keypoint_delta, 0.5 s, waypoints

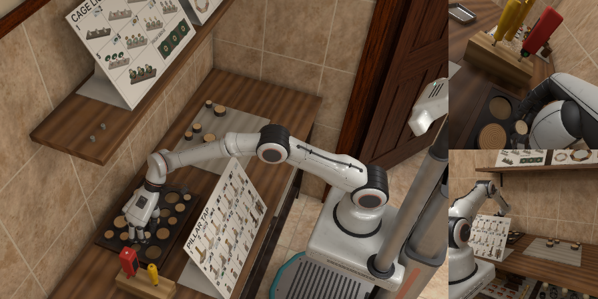R -272 1478 918, -2 100 -3, -56 -4 -82, 24, tips 22 42 177, 34 86 179, 9 89 178, -15 61 79, -31 60 72. Base. Camera 1523, 1 74 67, 100 -1 0

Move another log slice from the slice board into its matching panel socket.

R500508500490500487507501512t500503499i500498499m500499499r500501500l501500500 B500500500
